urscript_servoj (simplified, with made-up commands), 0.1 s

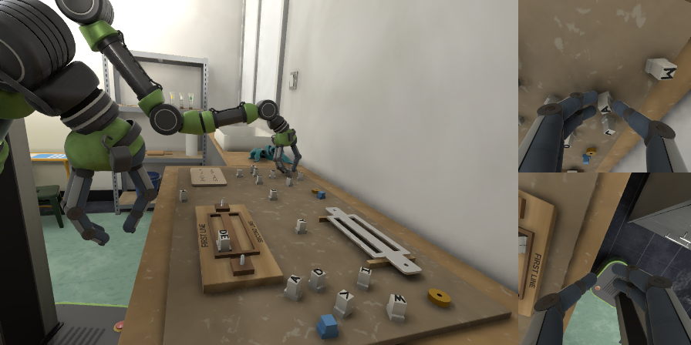R joints 24 -5 134 39 -107 131, 404 -292 895, 0 0 -100, -72 -69 0, 21, tips 0 -19 145, 12 18 146, -12 18 146. L joints 13 29 76 2 -59 -162, 727 329 840, 17 -20 -96, 90 44 7, 21, tips 0 20 145, 12 -18 146, -12 -18 146. Torso joints 569. Base. Camera 596 -625 1080, 2 96 -27, 100 0 7
right: servoj([0.4197, -0.0832, 2.3319, 0.6752, -1.8669, 2.2850])
right: rq_move(213)
right: set_thumb([0.000, -0.019, 0.145])
right: set_index([0.012, 0.018, 0.146])
right: set_middle([-0.012, 0.018, 0.146])
left: servoj([0.2185, 0.5058, 1.3238, 0.0292, -1.0223, -2.8224])
left: rq_move(213)
left: set_thumb([0.000, 0.020, 0.145])
left: set_index([0.012, -0.018, 0.146])
left: set_middle([-0.012, -0.018, 0.146])
set_torso([0.569])
set_base([0.000, 0.000, 0.0000])

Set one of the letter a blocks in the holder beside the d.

right: rq_move(212)
right: set_thumb([0.000, -0.020, 0.145])
right: set_index([0.012, 0.019, 0.146])
right: set_middle([-0.012, 0.019, 0.146])
left: rq_move(229)
left: set_thumb([0.000, 0.016, 0.145])
left: set_index([0.012, -0.014, 0.146])
left: set_middle([-0.012, -0.015, 0.146])
set_base([0.000, 0.000, 0.0005])
